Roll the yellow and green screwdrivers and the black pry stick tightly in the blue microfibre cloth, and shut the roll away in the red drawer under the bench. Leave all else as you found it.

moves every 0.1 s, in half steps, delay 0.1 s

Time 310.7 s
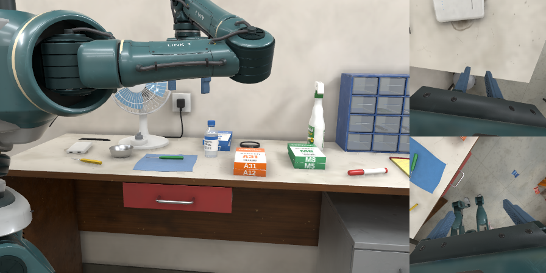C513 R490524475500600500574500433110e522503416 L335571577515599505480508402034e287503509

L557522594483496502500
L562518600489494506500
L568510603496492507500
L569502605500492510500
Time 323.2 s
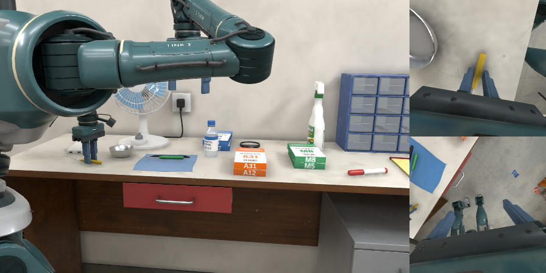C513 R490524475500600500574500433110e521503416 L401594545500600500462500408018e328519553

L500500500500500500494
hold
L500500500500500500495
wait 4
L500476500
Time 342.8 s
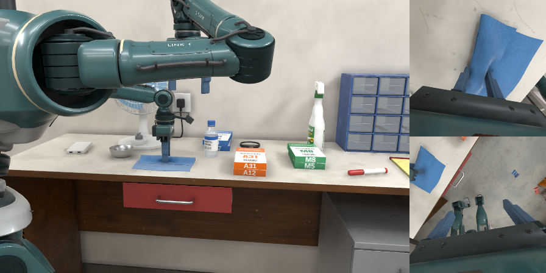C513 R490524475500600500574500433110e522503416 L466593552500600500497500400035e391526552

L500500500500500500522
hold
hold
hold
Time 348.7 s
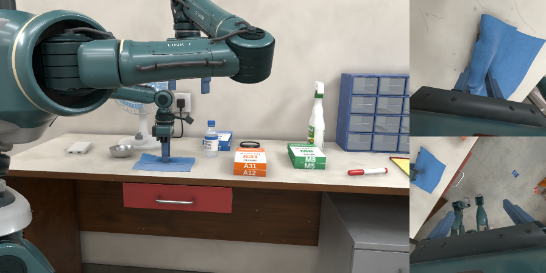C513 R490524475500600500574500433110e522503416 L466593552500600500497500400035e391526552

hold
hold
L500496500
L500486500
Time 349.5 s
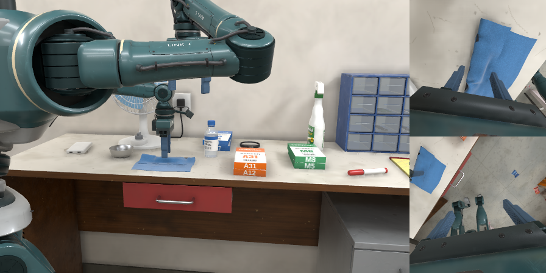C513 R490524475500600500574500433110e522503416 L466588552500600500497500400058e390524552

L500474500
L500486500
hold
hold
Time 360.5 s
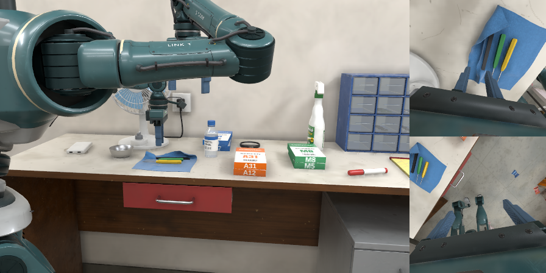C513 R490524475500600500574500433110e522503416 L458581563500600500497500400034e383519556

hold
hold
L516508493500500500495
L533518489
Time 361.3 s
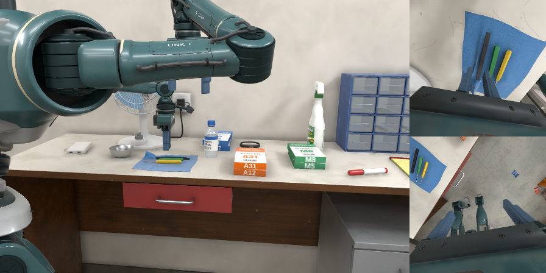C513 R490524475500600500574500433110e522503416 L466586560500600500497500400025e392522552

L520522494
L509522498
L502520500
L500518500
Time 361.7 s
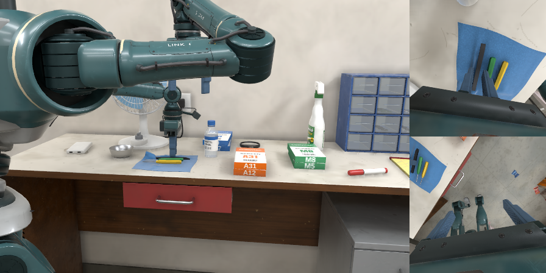C513 R490524475500600500574500433110e522503416 L471590559500600500497500400020e397525549

L500512500500500500497
hold
hold
L500500498500500500495
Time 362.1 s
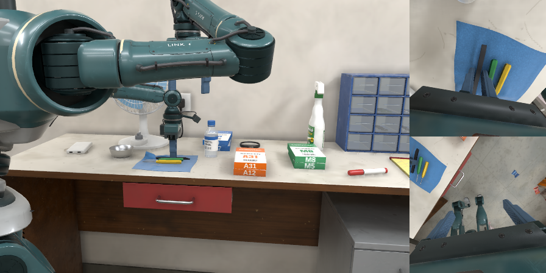C513 R490524475500600500574500433110e522503416 L471593559500600500497500400017e398526548

hold
L500500500500500500497
hold
L500500500500500500497
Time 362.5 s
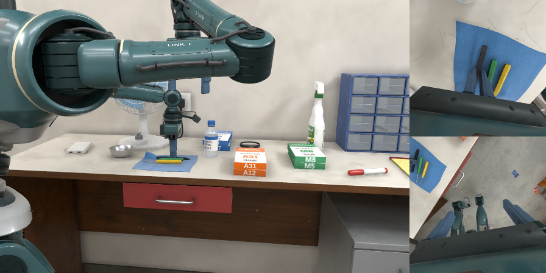C513 R490524475500600500574500433110e522503416 L471593559500600500497500400010e398526548

hold
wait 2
L508498500
L515498499
L518498500
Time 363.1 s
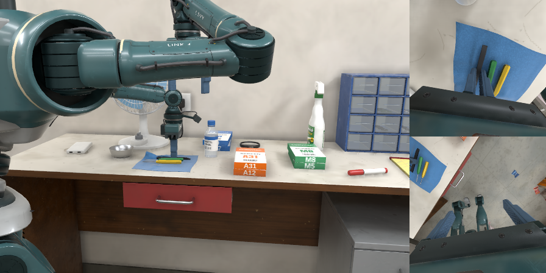C513 R490524475500600500574500433110e522503416 L472593559500600500497500400009e398526548

L516498500
hold
hold
hold
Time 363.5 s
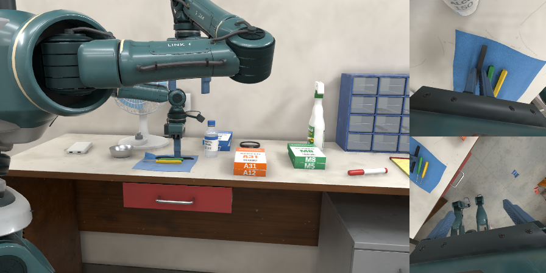C513 R490524475500600500574500433110e522503416 L475592559500600500497500400009e402526546

L508500500
L515500499
L516498500
L516498501
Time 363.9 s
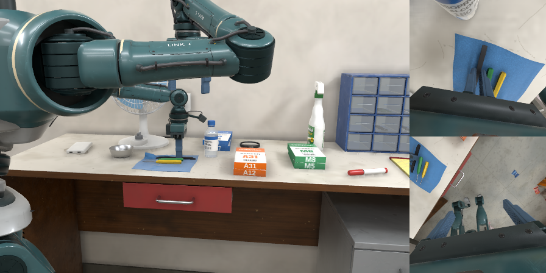C513 R490524475500600500574500433110e522503416 L476592559500600500497500400009e403526545

L516496500
L515492499
L510486500
L506484501
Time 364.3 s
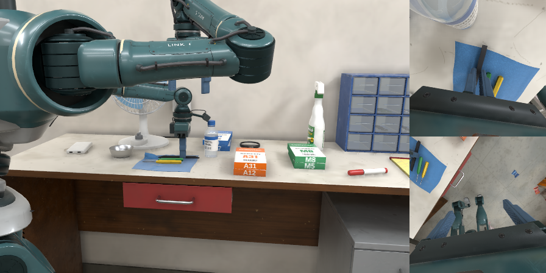C513 R490524475500600500574500433110e522503416 L480591559500600500497500400009e407525542

L504490501
L502496500
hold
hold
L487492483
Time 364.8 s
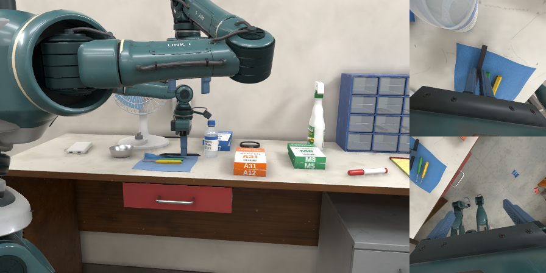C513 R490524475500600500574500433110e522503416 L481589559500600500497500400009e408524541

L477484466e463490531
L469484454
L467490446
L466498439
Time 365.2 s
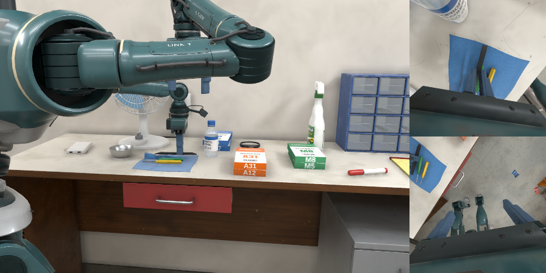C513 R490524475500600500574500433110e522503416 L477587553500600500497500400009e402523546

L468502440
L474510451
L481518465
L491524484
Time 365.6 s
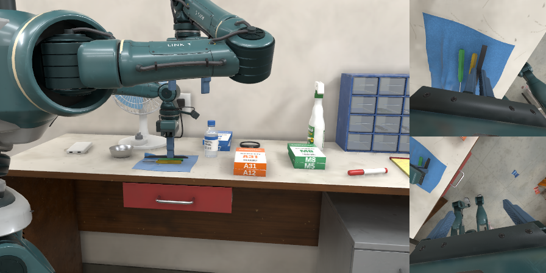C513 R490524475500600500574500433110e522503416 L471587542500600500497500400009e396524550

L497526497
L501518506
L501506513
L501500515
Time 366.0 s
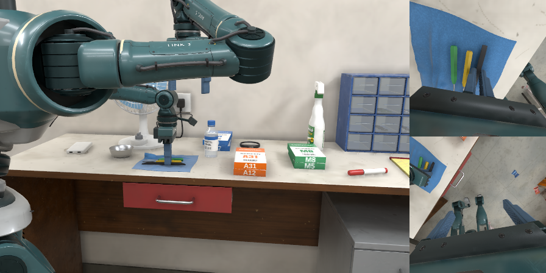C513 R490524475500600500574500433110e522503416 L469592539500600500497500400009e395527549

L500500516
L500500516e500494502
L501498515e502490502
L501492504
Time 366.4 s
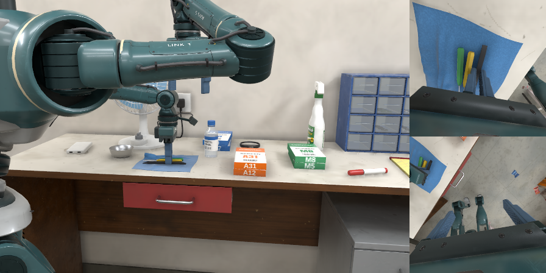C513 R490524475500600500574500433110e522503416 L469592542500600500497500400009e395526550

L499484496
L499472496
L499464504
L498470520
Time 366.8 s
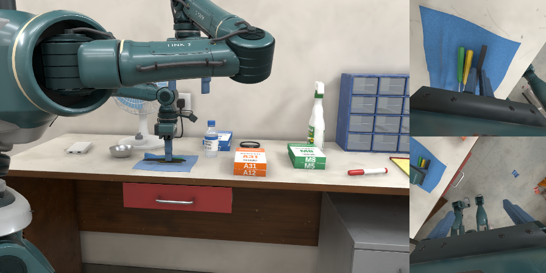C513 R490524475500600500574500433110e522503416 L469590543500600500497500400009e395524550

L497480532
L497488534
L496492528
L497496516
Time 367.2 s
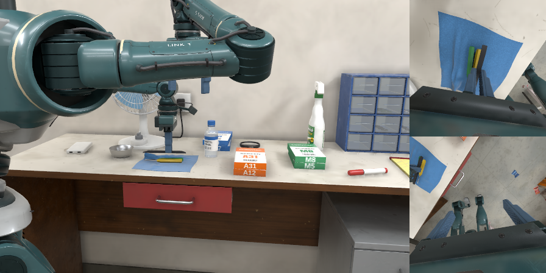C513 R490524476500600500574500433110e522503416 L468584548500600500497500400009e393522552

L499498506
hold
hold
L508512502500498498500
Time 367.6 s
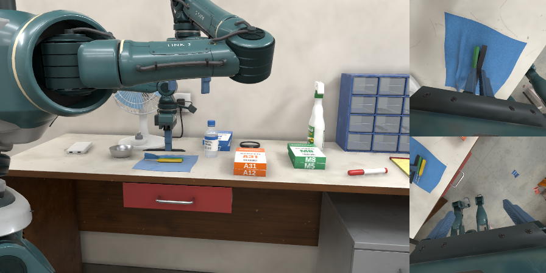C513 R490524475500600500574500433110e522503416 L468583550500600500497500400009e393521552

L516524503500496500500
L514526503
L510520502
L504516501
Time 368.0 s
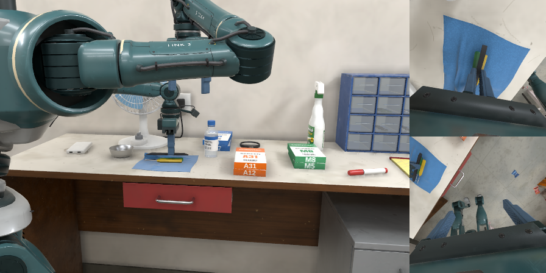C513 R490524475500600500574500433110e522503416 L470587551500600499499499400009e395523550

L502514500500500498507
L500508500
hold
L500500500
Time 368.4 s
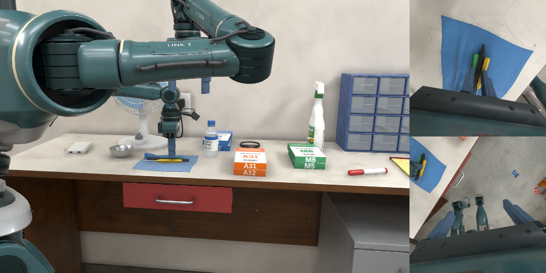C513 R490524475500600500574500433110e522503416 L471589551500600500499500400016e396525550

hold
hold
hold
L500484500
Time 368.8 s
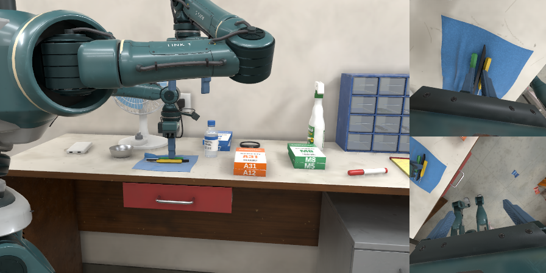C513 R490524475500600500574500433110e522503416 L471590551500600500499500400016e396525550

L500470502500500500504
L499466514
L496472526
L494484544
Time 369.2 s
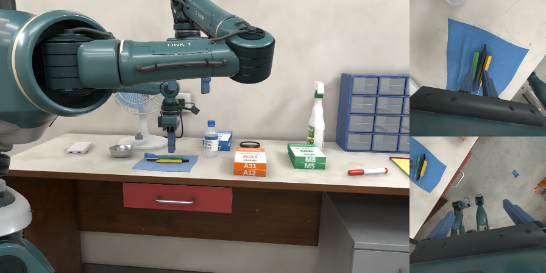C513 R490524475500600500574500433110e522503416 L471584553500600500499500400020e395522550

L492494556500502500500
L491498561
L493498562
L495498550e504488499
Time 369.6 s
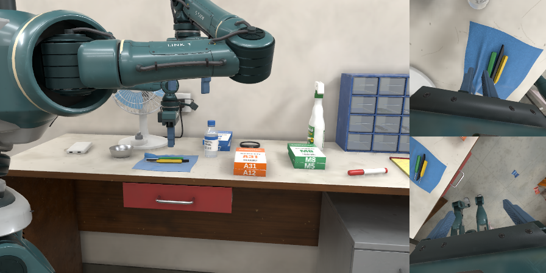C513 R490524475500600500574500433110e522503416 L469582563500600499498499400020e395521551

L496500536502502500500
L498500520
hold
hold
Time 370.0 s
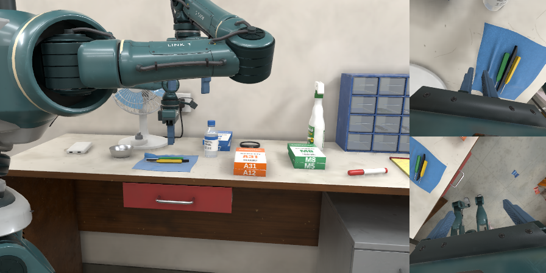C513 R490524475500600500574500433110e522503416 L468582571500600500497500400020e396520551

L500500500
L500504502
L500522502
L498542500
L498548498
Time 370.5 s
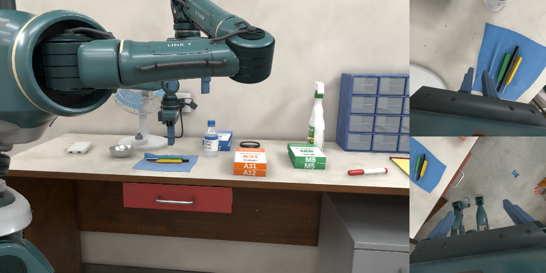C513 R490524475500600500574500433110e522503416 L468584572500600500497500400020e396520550

L498542498498500500500
L499530496
L500520498
L500510500
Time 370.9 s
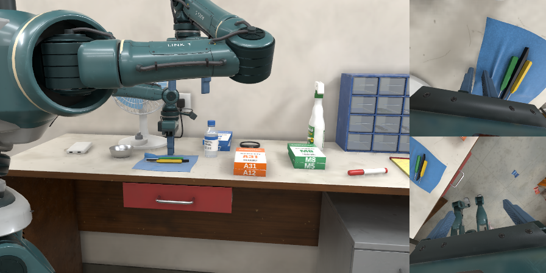C513 R490524475500600500574500433110e522503416 L468593571500600499497499400020e397525549

hold
hold
L500504500500500500495
hold
hold
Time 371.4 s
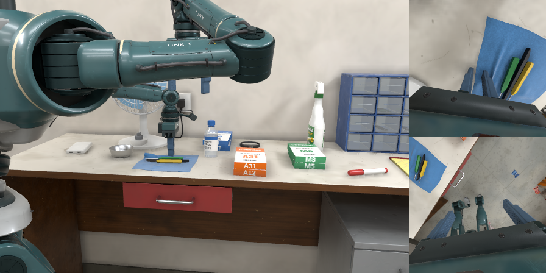C513 R490524475500600500574500433110e522503416 L468594571500600499497499400020e397525549

L498504500500500502495
hold
L500504500500500500497
hold
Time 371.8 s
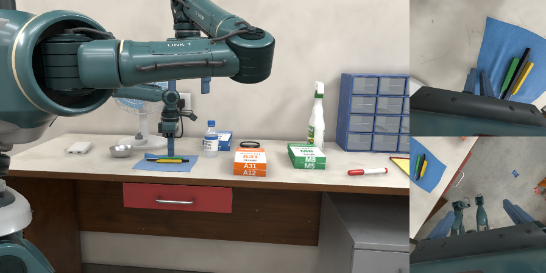C513 R490524475500600500574500433110e522503416 L468593571500600499497499400007e397525549

L500506498500500500497
hold
L498508500
hold
hold
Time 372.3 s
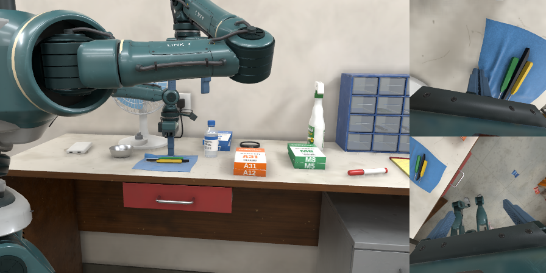C513 R490524475500600500574500433110e522503416 L468593571500600499497499400002e397525549

L498500502
L494494507
L489494512502500500500
L489494514
L488496516
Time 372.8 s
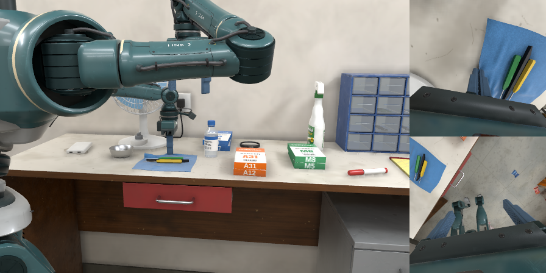C513 R490524475500600500574500433110e522503416 L466592573500600500497500400002e396525549

L491498514
L494500509
L497500503
hold
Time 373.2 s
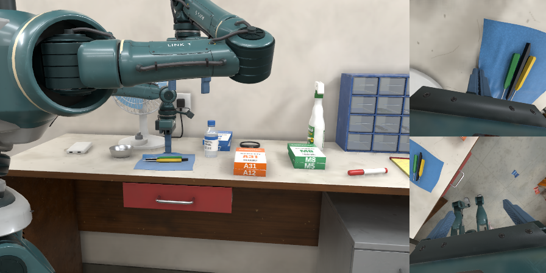C513 R490524475500600500574500433110e522503416 L465592575500600500497500400002e394525550

hold
L501490488504496501500
L501478476508494500500
L503476470515496499500
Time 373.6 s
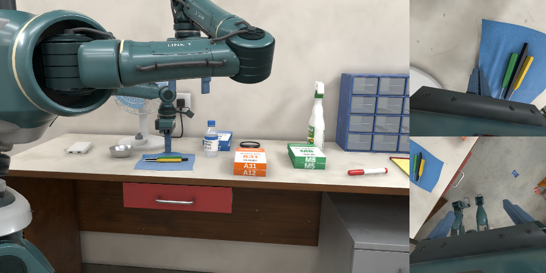C513 R490524476500600500574500433110e522503416 L465591574500600501498501400002e394524551

L501480466518498500500e483480511
L500486463520498500500
L500490461523498499500
L501494459522500501500
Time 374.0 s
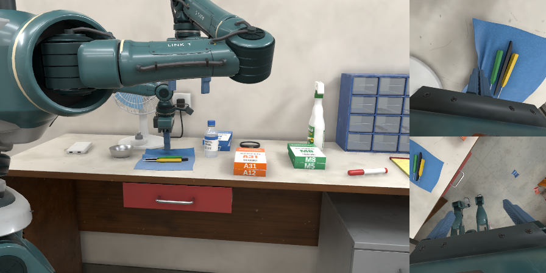C513 R490524475500600500574500433110e522503416 L465587567500599514501514401002e390521553

L501498459522500501500
L501500457522500501500
L501500459522500501500
L501502459520500500500
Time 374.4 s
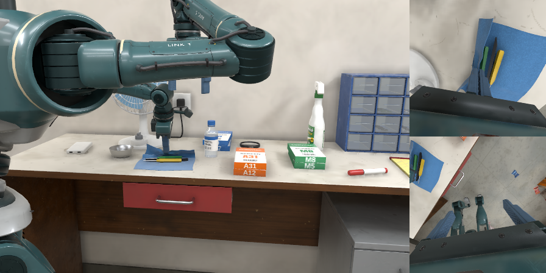C513 R490524475500600500574500433110e522503416 L465586557500594533501533406002e392520553

L500502461518500500500
L500504463516500501500
L499504465514500501500
L499506465512500501500
